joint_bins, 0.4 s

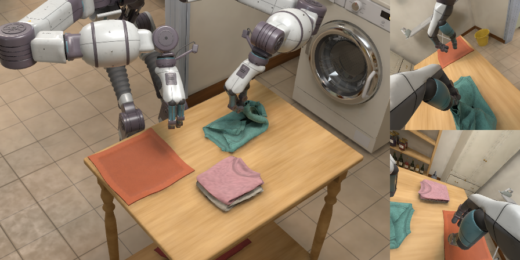R joints 134 50 -93 125 -121 92 -88, 693 -159 926, 0 -1 -100, 95 -31 1, 30, tips 21 33 154, 30 83 155, 6 84 155. L joints 113 40 -65 104 91 -84 -15, 708 76 918, -5 20 -98, -23 95 20, 0, tips 18 -54 152, 30 -60 154, 6 -69 153. Torso joints 292. Base. Camera 1913 -742 2073, -66 36 -66, 45 89 3

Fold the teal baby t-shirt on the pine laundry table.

128 128 128 128 128 128 128 65 128 128 128 128 128 128 128 128 128 131 111 117 117 117 119 137 0 128 128 128 128 128 128 128 128 128 128 128 128 128
